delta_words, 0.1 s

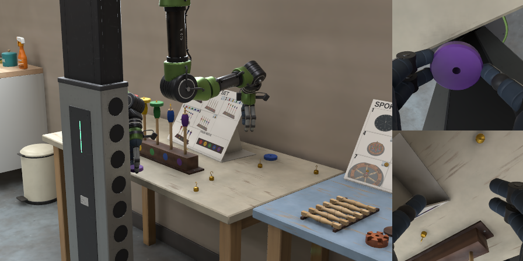R 202 571 2181, -2 100 3, 14 3 -99, 70, tips 0 -44 145, 12 42 147, -12 43 146. L -230 688 2008, 0 100 2, 20 2 -98, 49, tips 0 33 145, 12 -33 146, -12 -33 146. Base. Camera 740, 0 26 96, 100 0 0

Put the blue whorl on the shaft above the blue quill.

R right 54 down 35 away 20 tipnear 1 cw 11 open 1t500500500i500500500m500501500 L right 0 close 15t500485497i500511498m500513498 B500500500
